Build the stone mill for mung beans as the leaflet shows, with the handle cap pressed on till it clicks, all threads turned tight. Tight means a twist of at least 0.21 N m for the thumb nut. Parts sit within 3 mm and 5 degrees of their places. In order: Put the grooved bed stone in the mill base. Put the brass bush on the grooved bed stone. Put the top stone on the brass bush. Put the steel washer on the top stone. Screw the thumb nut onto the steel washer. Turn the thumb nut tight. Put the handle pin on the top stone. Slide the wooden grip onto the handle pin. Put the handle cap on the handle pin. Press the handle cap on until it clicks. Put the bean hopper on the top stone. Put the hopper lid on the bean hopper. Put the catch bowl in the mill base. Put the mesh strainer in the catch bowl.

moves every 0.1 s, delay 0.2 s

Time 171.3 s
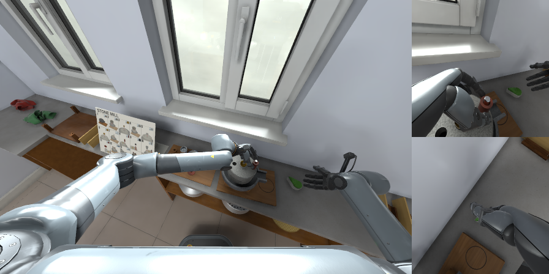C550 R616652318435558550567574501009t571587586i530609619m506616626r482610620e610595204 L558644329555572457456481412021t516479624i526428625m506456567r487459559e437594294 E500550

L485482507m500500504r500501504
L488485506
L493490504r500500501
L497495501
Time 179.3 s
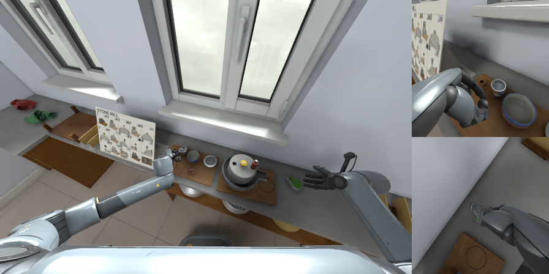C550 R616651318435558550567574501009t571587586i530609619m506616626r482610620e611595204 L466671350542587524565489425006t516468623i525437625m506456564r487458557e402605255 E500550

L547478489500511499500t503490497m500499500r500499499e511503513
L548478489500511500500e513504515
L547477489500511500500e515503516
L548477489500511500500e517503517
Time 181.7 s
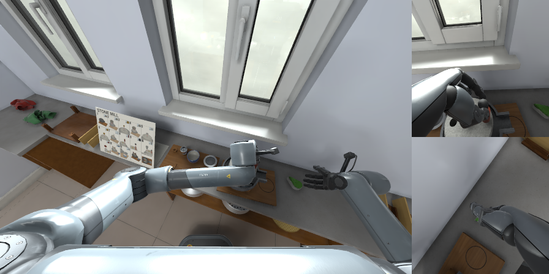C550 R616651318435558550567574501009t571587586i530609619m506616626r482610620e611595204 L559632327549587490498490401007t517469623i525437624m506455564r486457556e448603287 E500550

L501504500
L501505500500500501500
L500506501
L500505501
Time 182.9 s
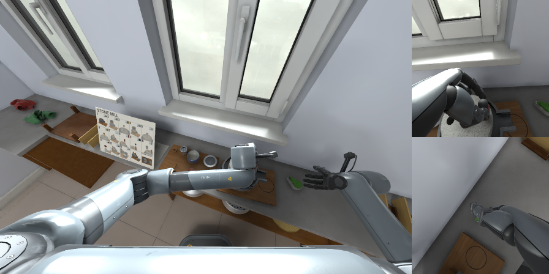C550 R616651318435558550567574501009t571587586i530609619m506616626r482610620e611595204 L560637327547587490498490401007t517469623i525437624m506455564r486457556e449604286 E500550

L500501500t501498499i500502499
Lt500501500i500499500
Lt500501500i500499500
Lt500502500i500498500
L499500500t500502500i500498500
L497497500t500507500i501494500m500501502r500501502
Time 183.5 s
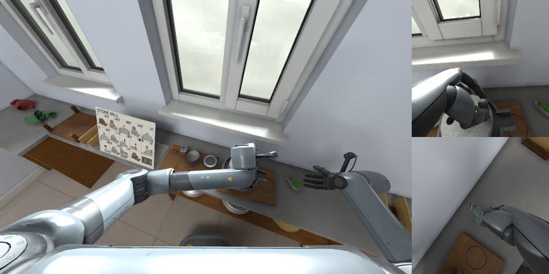C550 R616651318435558550567574501009t571587586i530609619m506616626r482610620e611595204 L560638327547587490498490401009t517471623i525435625m506455564r486457556e449604286 E500550

L493492500t500507500i501494500m500501505r500501505
L489487501i500496500m500502507r500501505
L486482501m500501507r500501505e488495505
L485480501m500500506r500501505e487494505
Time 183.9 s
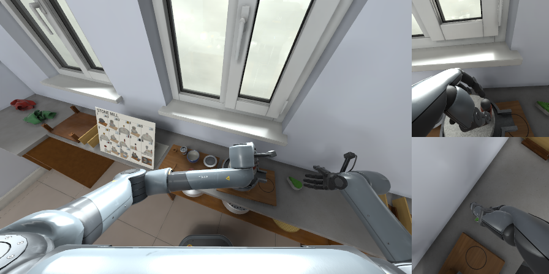C550 R616651318435558550567574501009t571587586i530609619m506616626r482610620e611595204 L558635327547587490498490401018t517477623i526429625m506456567r487458559e447604286 E500550

L486480501r500501504e489495504
L489484501r500501503
L493489500
L496494500
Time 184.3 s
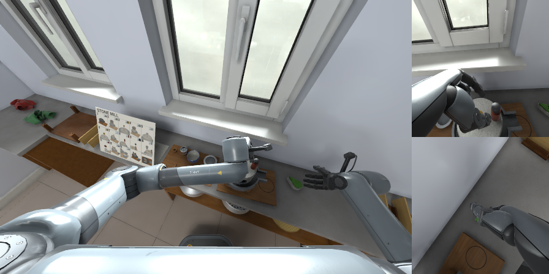C550 R616651318435558550567574501009t571587586i530609619m506616626r482610620e611595204 L552627328548587490498490401020t517478623i526428625m506456574r487459565e442602288 E500550

Lr500500501
hold
hold
R497499500501498498500i501512495m500514494r499513495 L496502502t500507500i501493500
R493499500503495496500i502521489m500524488r498522488 L491504504500499500500t500513500i501488500
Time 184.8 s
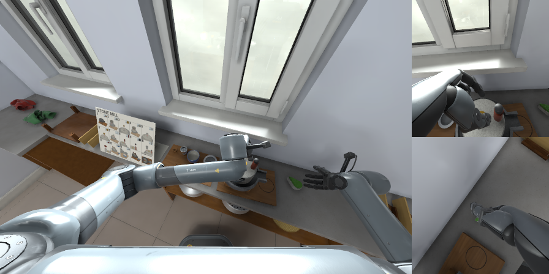C550 R616651318435558550567574501009t571587586i530609619m506616626r482610620e611595204 L550625328547587490498490401020t517478623i526428625m506456574r487460567e440602288 E500550

R488499499505492494500i503524485m500527484r497525484 L485507507500499499500t500515500i501486500
R484498499506489492500i502521483m500522482r498521483 L480509509500499498500
R481498499507487491500i502517483m500517482r498517483 L476511510500499498500
R481498499508487490500i501510489 L475511511500498497500e477500491
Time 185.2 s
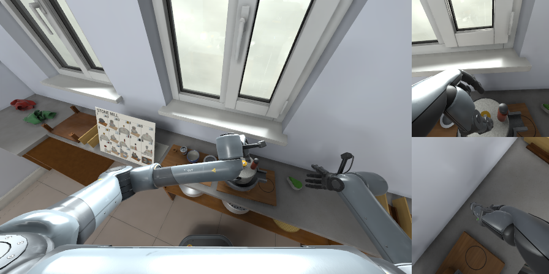C550 R614651317435559548571570509031t571587586i532629609m506640615r480631610e610595202 L546627329548587490499490401036t517490623i527417625m506456574r487460567e437602287 E500550

R481498499508487490500 L475511511
R481498499508487490500 L476511511500499498500
R481498499508487490500 L476512511500498498500
R481498500508486491500 L475512511500498498500
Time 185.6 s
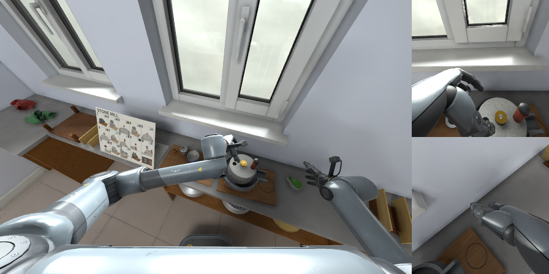C550 R606650317436564542576556532046t571587586i534646593m506654600r478647593e608594198 L536632334551586491500490401044t517495623i527413625m506456574r487460567e427603283 E500550

R481498500508486491500 L475511511500499497500
R481498499508487490500 L476512511500499497500
R480498499508487490500 L475512511500498498500e482496492
R480498499507487490500 L475511511500498498500
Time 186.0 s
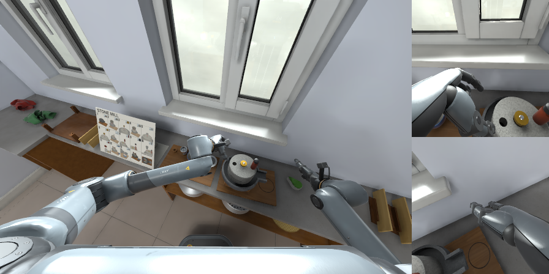C550 R597650317437569537575539554046t571587586i534646593m506655600r478648593e607593195 L525637339554583492502489401044t517495623i527413625m506456574r487460567e418603278 E500550

R481498499507487490500 L475511511500498498500
R481498499508486491500 L475512511500498498500
R481498499508486491500 L476511511500499498500
R481498499508487490500 L476512510500499498500
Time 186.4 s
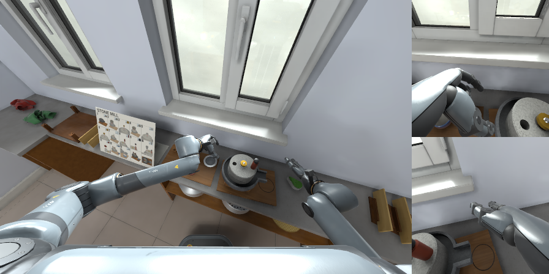C550 R589649316442574533567520572046t571587586i534646593m506655600r478648593e605593193 L514642344557582494505489401044t517495623i527413625m506456574r487460567e411602274 E500550

R481498499508487490500 L475511511500498498500
R481498499507487490500 L476511511500498498500
R481498500507487491500 L476512511500499498500e489493496
R482498502508486491500 L476511511500499498500e490492497
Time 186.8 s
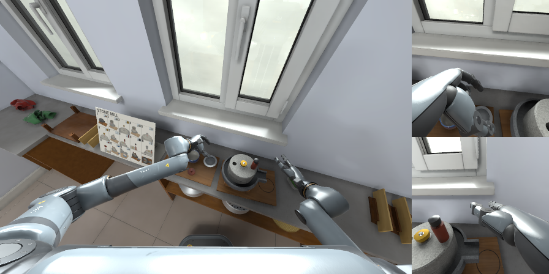C550 R580648315447579531552501586046t571587586i534646593m506655600r478648593e604593192 L504647349560580495506489401044t517495623i527413625m506456574r487460567e406600270 E500550

R483498503508486490500 L475511511500498498500e491494496
R483498504508487490500 L475512511500498498500
R484498506508487491500 L475512511500498498500
R485498507507487491500 L475511511500498498500
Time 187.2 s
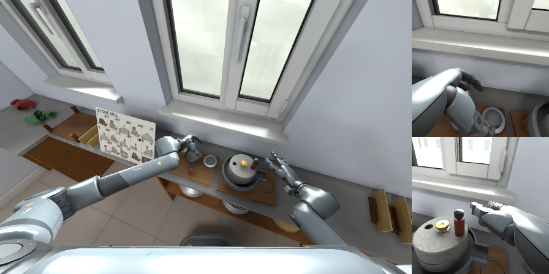C550 R572647316453583530532484593046t571587586i534646593m506655600r478648593e606593193 L493652354563578496508488401044t517495623i527413625m506456574r487460567e402597268 E500550

R486498509508486490500 L476511511500499497500
R487499511508486490500 L476511511500499498500
R487499512508487490500 L475512511500498498500
R488498513508487490500 L476511511500498498500
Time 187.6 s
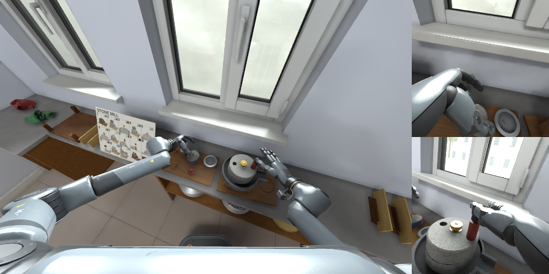C550 R566646319460586532509469595046t571587586i534646593m506655600r478648593e609593198 L482657359566575497510488401044t517495623i527413625m506456574r487460567e399595267 E500550

R489498514507487490500 L476511511500499498500
R489498515507487490500 L476511511500499498500
R489498515508487491500 L477512511500498498500
R490498514508487491500 L478513510500498498500
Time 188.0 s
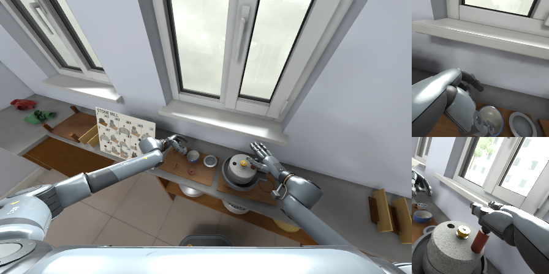C550 R560646325467588535484458589046t571587586i534646593m506655600r478648593e614593207 L471662364568573499512488401044t517495623i527413625m506456574r487460567e397592269 E500550

R491502512506489492500 L483514507
R492506510505491493500 L490515505
R495510506503494496500 L496513502
R498512502501497499500 L499509500500500500500
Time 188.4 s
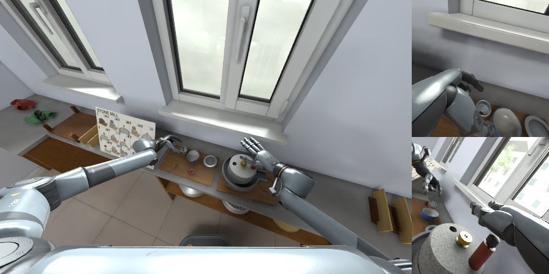C550 R556646331472588539461453579046t571587586i534646593m506655600r478648593e618592218 L462668368570571500513487402044t517495623i527413625m506456574r487460567e397588272 E500550

R500507500
hold
R500500500
hold
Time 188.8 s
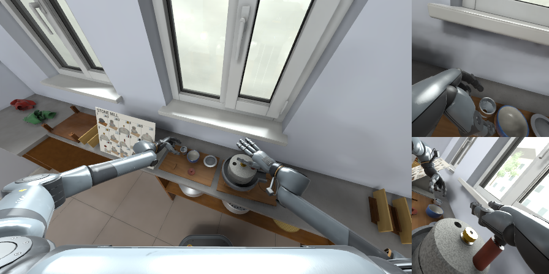C550 R555650333473588540455452575046t571587586i534646593m506655600r478648593e618594221 L461672368570571500513487402044t517495623i527413625m506456574r487460567e398589274 E500550

hold
R501501501500500499500
R501503501
R501505501500500499500 L500500500
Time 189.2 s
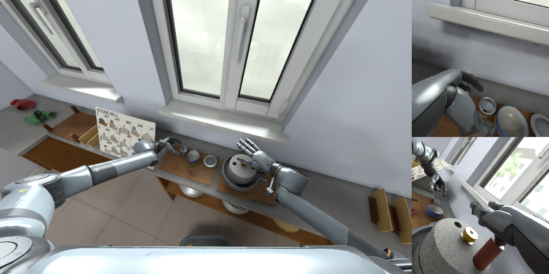C550 R555650333473588540455452575046t571587586i534646593m506655600r478648593e618594221 L461672368570571500513487402044t517495623i527413625m506456574r487460567e399589274 E500550

R501506501
R500507501
R500507500
R500507500
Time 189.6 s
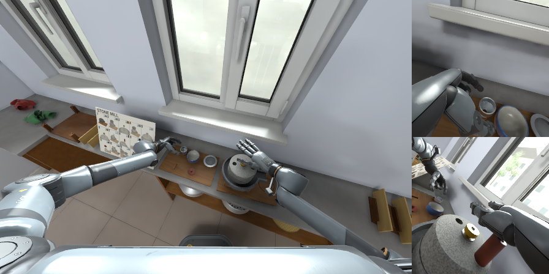C550 R555652334475588540454453575046t571587586i534646593m506655600r478648593e617595222 L461672368570571500513487402044t517495623i527413625m506456574r487460567e399589274 E500550

R499506501
R499507501
R500509501
R500510501499501500500
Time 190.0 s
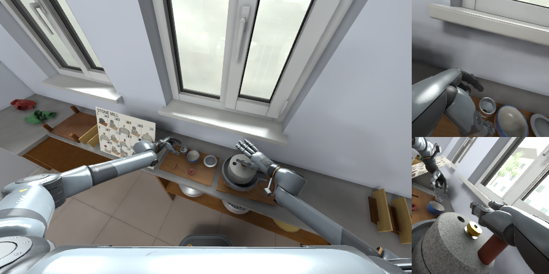C550 R555654334475588540454452575046t571587586i534646593m506655600r478648593e616596222 L461672368570571500513487402044t517495623i527413625m506456574r487460567e399589274 E500550

R500511500
R500512500
R500513501
hold
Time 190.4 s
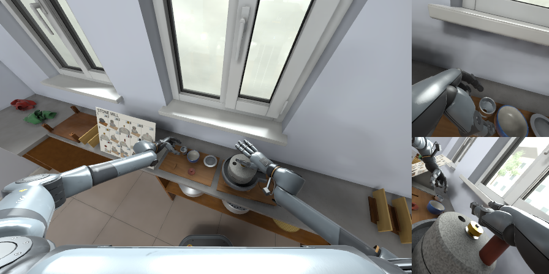C550 R554655335475588540454453575046t571587586i534646593m506655600r478648593e616597223 L461672368570571500513487402044t517495623i527413625m506456574r487460567e399589275 E500550

R501513500
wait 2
R501515500
R500517501
R500519501
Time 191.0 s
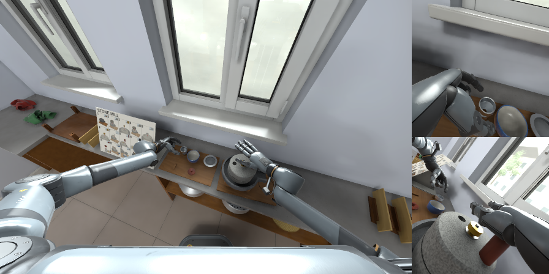C550 R554655336475588540454453575046t571587586i534646593m506655600r478648593e616597224 L461672369570571500513487402044t517495623i527413625m506456574r487460567e399589275 E500550

R501520501
hold
hold
R501520500
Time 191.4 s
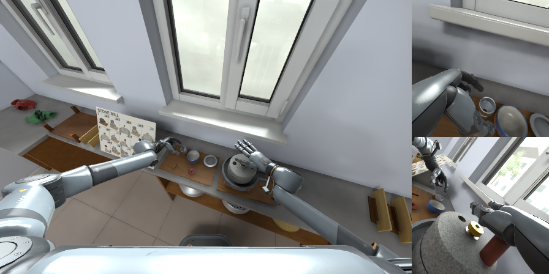C550 R554655336476588540453453575046t571587586i534646593m506655600r478648593e616598225 L461672369570571501513487402044t517495623i527413625m506456574r487460567e399589275 E500550

hold
hold
hold
hold
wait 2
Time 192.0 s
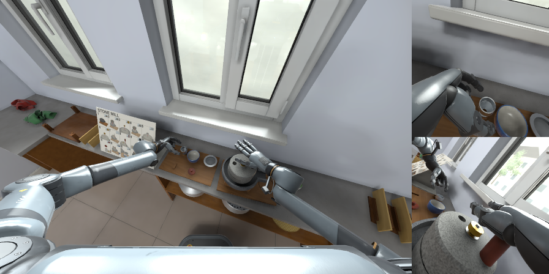C550 R554655336476589539453454575046t571587586i534646593m506655600r478648593e616597226 L461672369570571501513487402044t517495623i527413625m506456574r487460567e399589275 E500550

hold
R503513498e494506496 L501506506
R504507496e498501495 L501511509
R503501496 L503516511500500500500
R503494496 L506518510
R502482495502501502500 L510516506
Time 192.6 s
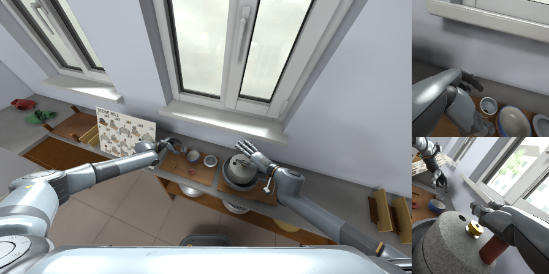C550 R555655334476589539454455576046t571587586i534646593m506655600r478648593e618595225 L461675370570571500513487402044t517495623i527413625m506456574r487460567e401589277 E500550

R503471493502503502500 L511513502
R508472484501509502500e502488475 L509510500
R513477477501514504500e491495458 L505507500
R516484474502517504500e479503449
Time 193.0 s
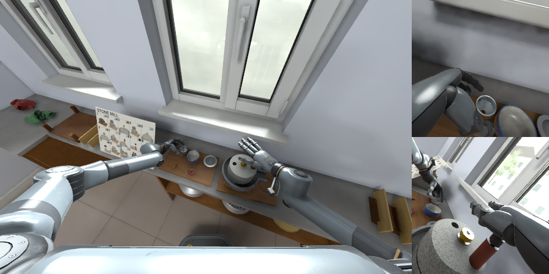C550 R556646331476588541458453577046t571587586i534646593m506655600r478648593e620591221 L465681372571571500513487402044t517495623i527413625m506456574r487460567e407591281 E500550

R517488474502517504500
R519492477502517504500 L500501500
R520495480501518504500
R523498484501518504500
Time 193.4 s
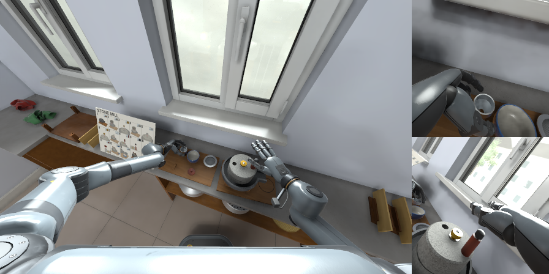C550 R564639321481586548481449584046t571587586i534646593m506655600r478648593e613590201 L466683372570571501513487402044t517495623i527413625m506456574r487460567e409593282 E500550

R525500489502517503500
R527503493501517503500
R529506496501517504500
R530508499502517504500
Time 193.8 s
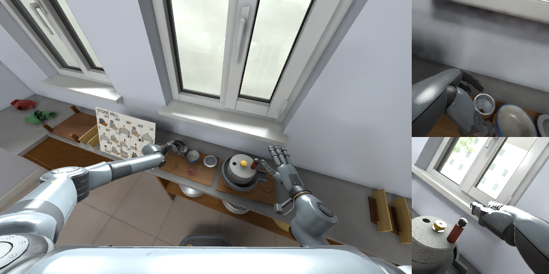C550 R575638315491584554507447584046t571587586i534646593m506655600r478648593e595594184 L466683372570571501513487402044t517495623i527413625m506456574r487460567e409593282 E500550

R531509500501517504500
R531509500501518503500
R531509501501518503500e471516507
R531508501502517504500e482514510
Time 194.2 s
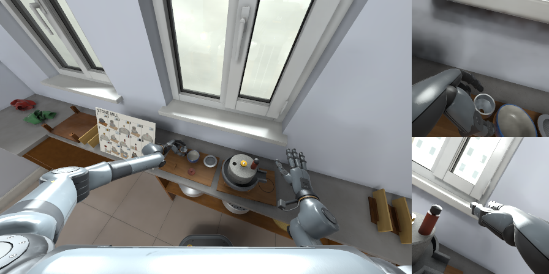C550 R589641314500583556532447578046t571587586i534646593m506655600r478648593e579601181 L466683372570571501513487402044t517495623i527413625m506456574r487460567e409593282 E500550

R531508501502517504500e490511510
R532508501501517503500e497509511
R530508501501516503500e505507511
R527507501501515503500e508506510
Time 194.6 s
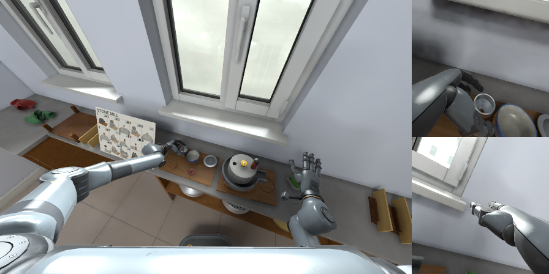C550 R604645314510582557555448565046t571587586i534646593m506655600r478648593e570607184 L466683372570571501513487402044t517495623i527413625m506456574r487460567e409593281 E500550

R522505501501512502500e503507509
R516503500501509501500e498506508
R510502500500506501500e497504505
Re498503503
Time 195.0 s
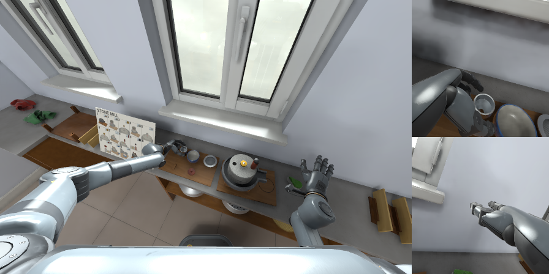C550 R615648315518581555569450552046t571587586i534646593m506655600r478648593e572610189 L466683372570571501513487402044t517495623i527413625m506456574r487460567e409593281 E500550

R501501500
hold
hold
Lt500496500i500504500
Lt500493500i499506500
